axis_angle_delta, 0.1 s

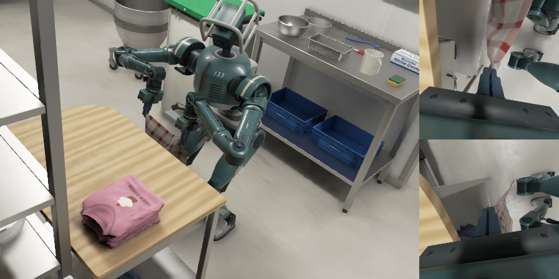R 316 -179 791, 18 -8 -98, -98 1 -18, 2. L 311 88 787, 17 0 -99, -99 0 -17, 3. Base. Camera 1383 1145 1892, -62 -53 -58, -71 68 14

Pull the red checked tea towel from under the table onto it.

right position: 0.0 0.0 2.2; gripper: 0.0
left position: 0.0 0.0 2.2; rotation: 0.61 -0.76 0.22 0.1; gripper: 0.0
base: 0.0 0.0 0.0
